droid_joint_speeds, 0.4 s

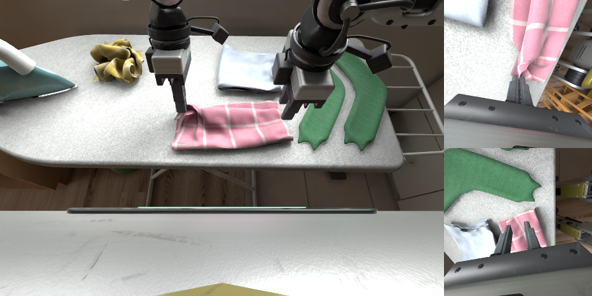R joints 89 42 -96 125 -95 85 -6, 337 -124 942, 0 0 -100, -100 0 0, 26. L joints 93 26 -110 96 112 -80 -26, 364 86 908, -38 0 -93, -93 0 38, 2. Torso joints 429. Base. Head 0 66. Camera 100 0 1279, 41 0 -91, 0 -100 0

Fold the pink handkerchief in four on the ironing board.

[0.00, 0.00, 0.00, 0.00, 0.00, 0.00, 0.00, 0.77, -0.08, -0.07, 0.03, -0.24, 0.12, -0.13, -0.16, 1.00, 0.000, 0.000, 0.000, 0.000, 0.00, 0.00]
